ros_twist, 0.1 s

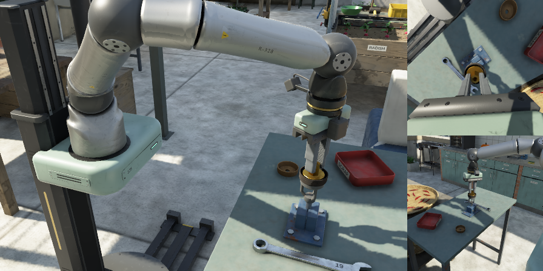R 605 -44 164, 0 0 -100, 53 85 0, 19. Camera 625 -705 576, -32 82 -48, 93 36 -2

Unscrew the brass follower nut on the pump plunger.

twist: {linear: {x: 0.000, y: 0.000, z: 0.000}, angular: {x: 0.00, y: 0.00, z: 0.00}}
gripper: {position: 0.034}
